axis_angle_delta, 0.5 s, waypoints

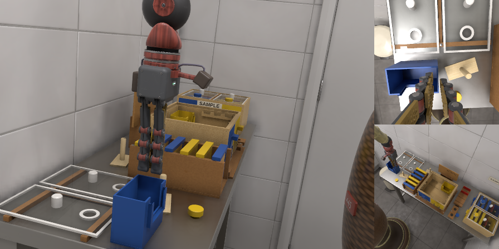R 583 53 116, 0 0 -100, -11 -99 0, 12. Base. Camera 444 682 349, 13 -96 -24, -98 -15 11

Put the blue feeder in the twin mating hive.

position: 0.1 -0.2 -3.6; gripper: 1.2
base: 0.0 0.0 0.0
